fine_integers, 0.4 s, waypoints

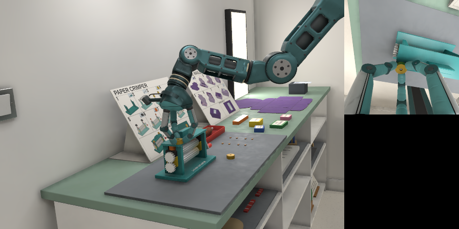R 605 36 995, -1 0 -100, -69 -72 1, 21, tips 0 -20 150, 15 9 150, -15 9 150. Base. Camera 561 1089 1277, 6 -98 -19, -100 -4 -7
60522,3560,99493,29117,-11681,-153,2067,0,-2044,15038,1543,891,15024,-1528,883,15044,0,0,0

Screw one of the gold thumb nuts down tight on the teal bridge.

60720,3628,99587,25100,-18870,-13,779,0,-1991,14988,1356,798,14985,-1435,786,15000,2,2,-1
